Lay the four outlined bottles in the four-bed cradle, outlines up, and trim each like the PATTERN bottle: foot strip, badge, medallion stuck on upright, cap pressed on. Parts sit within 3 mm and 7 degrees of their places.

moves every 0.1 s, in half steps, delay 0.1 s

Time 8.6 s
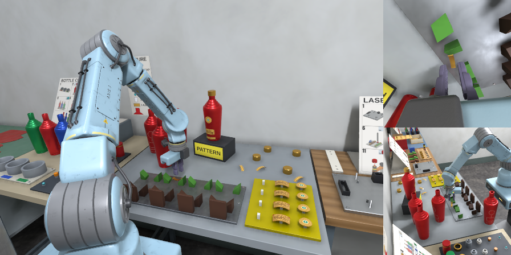C520 R482619447500600500439500421019e445505413

R493540504
R497534499
R498524497
R498516497500500500488
hold
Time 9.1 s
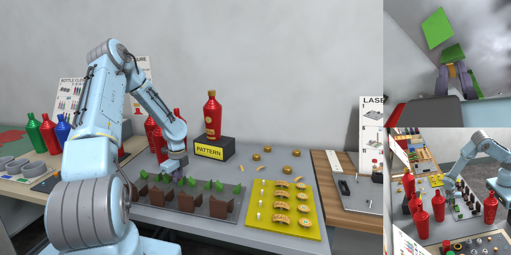C520 R481628448500600500439500421019e446510416

hold
hold
hold
hold
R499500498
R503480498498504501500
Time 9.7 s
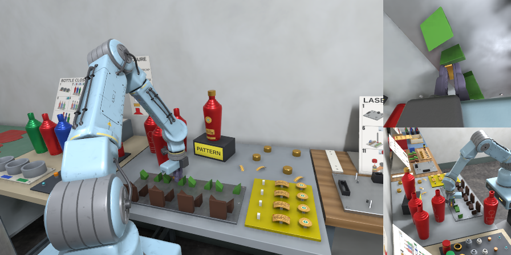C520 R481628447500600500439500421011e446510416

R513456501500510500500
R542436507500524500500
R575434510500542500500
R606452514500552500500
R619480517500556500500
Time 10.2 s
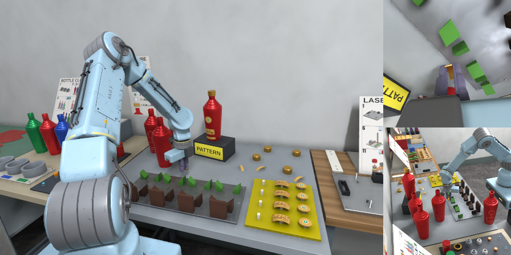C520 R490616449500600500425500433011e447505413

R619516520500558500500
R608542514500556500500
R583558512500546500500
R555560508502532499500
R527552505502518499500
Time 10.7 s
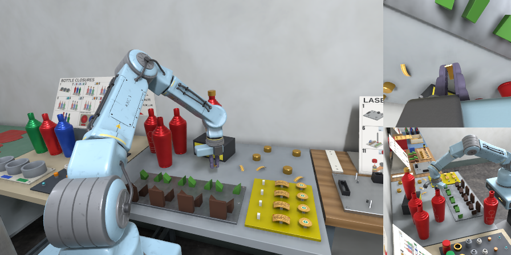C520 R521622453499600500402499481010e464523424

R510540501500508500500
R503526501
R500514500
R500506500500500500497
hold
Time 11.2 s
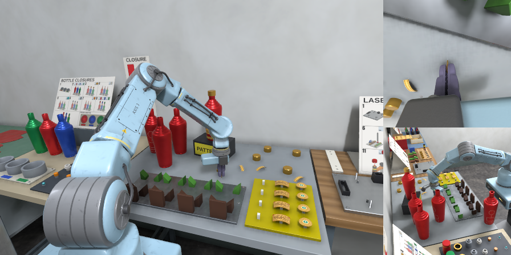C520 R523630453500600500401500487002e466528426

hold
hold
hold
R500504500500500500513
hold
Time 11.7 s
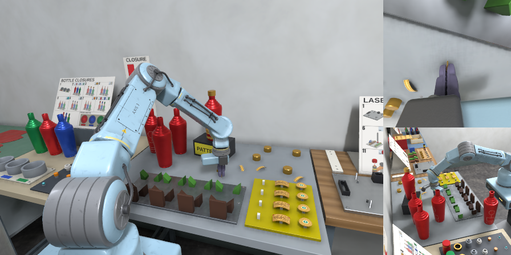C520 R523630453500600500401500488001e466528426

hold
hold
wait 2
R500502500
R503500501
hold
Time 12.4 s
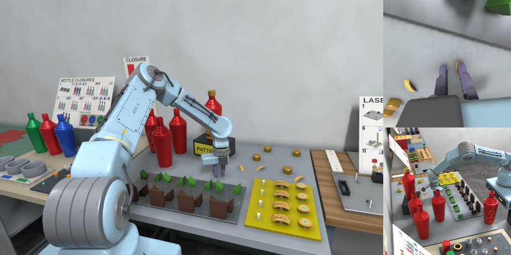C520 R523630454500600500401500488019e466528426

hold
hold
R504498495500516500500
R508496490499534498500
R510494489494548499500
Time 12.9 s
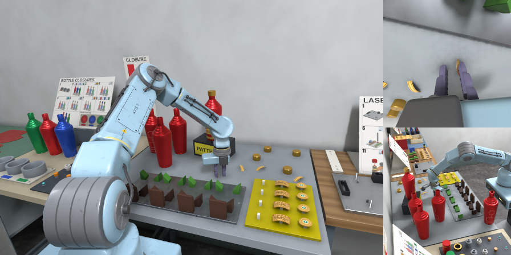C520 R524630453500600500400500496019e466528426

R508494490489556502500
R507496493483556503500
R507496496478554507500
R503498498481544507500
R503500498485532507500
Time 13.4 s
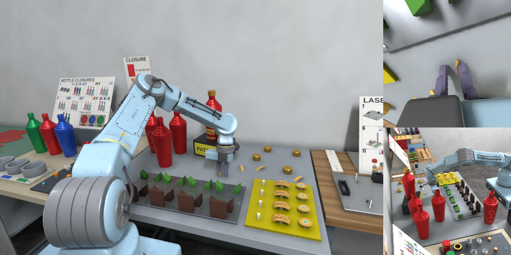C520 R526628451492599486412500548019e465537430

R502502499483516511500
R503504501480504513500
R503504501480500513500
R500502500481500512511
R500502500488500507500
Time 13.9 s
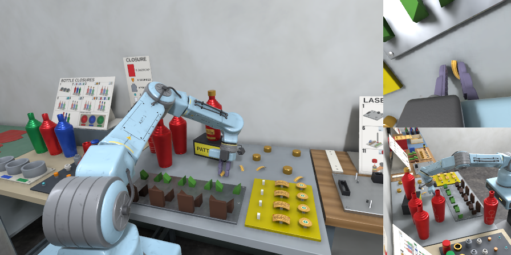C520 R527629451481593470416500554021e473545430

hold
hold
hold
hold
R500500500500500500523
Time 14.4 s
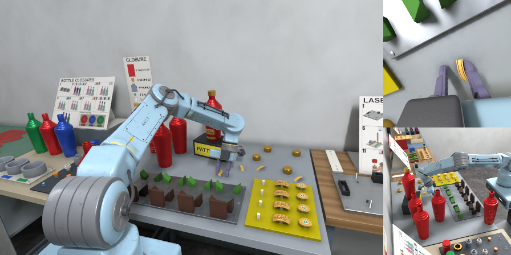C520 R527629451480593468416500554030e474545430

hold
hold
hold
hold
hold
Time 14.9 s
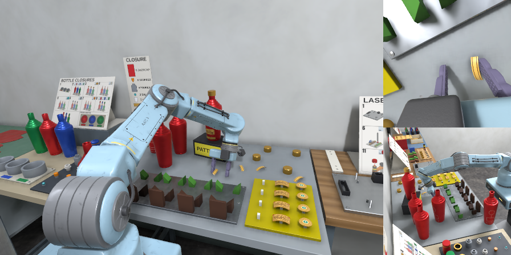C520 R527629451480593468416500554053e474545430

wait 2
R502482499
R507466496
R523460483
R540466473500500500468
R550472466500498500500
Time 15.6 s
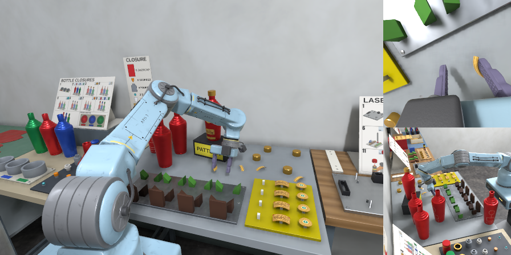C520 R529623449480593468416500554053e475541429

R555482463500494500500
R556492462500490500500
R556500462500488500500
R556506462500486500500
R557506459500486500500
